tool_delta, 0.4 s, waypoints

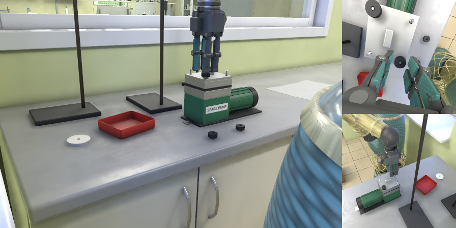R 101 137 839, 0 100 0, 53 0 -85, 32. Camera 320, 1 32 95, 100 -2 0

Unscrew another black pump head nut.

R501500516500500556468
